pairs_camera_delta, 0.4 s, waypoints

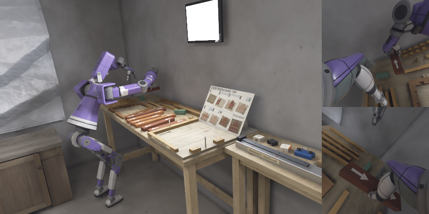R -114 -194 2695, 10 95 28, -47 -20 86, 25, tips 16 20 124, 14 75 125, 6 45 62, -10 43 56. L -301 -292 2642, 10 95 28, -69 27 -67, 96, tips 15 12 123, 21 -106 124, 4 -106 125, -13 -107 122. Base. Camera 703, -10 -95 -28

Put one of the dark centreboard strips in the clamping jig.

R: position x=+0 y=+0 z=-1 rotation rx=+0.1 ry=+0.0 rz=+0.0 grip=-15 thumb thumb_x=+1 thumb_y=+25 thumb_z=-6 index index_x=+4 index_y=-26 index_z=-7 middle middle_x=+0 middle_y=+0 middle_z=+0 ring ring_x=+0 ring_y=+0 ring_z=+0 | L: position x=+1 y=+0 z=-1 rotation rx=+0.1 ry=+0.0 rz=+0.0 | base forward=-22 left=-44 turn_left=-2.4
